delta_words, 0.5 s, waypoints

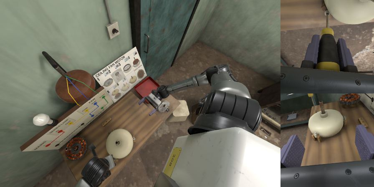R 35 674 215, -73 9 -68, -68 0 73, 94. L -171 656 -94, 0 100 -1, 88 1 47, 29. Base. Camera 1675, 0 90 44, 100 0 0

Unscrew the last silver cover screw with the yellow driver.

R away 1 L up 3 away 1 tipaway 1 ccw 28 close 29 B500500500
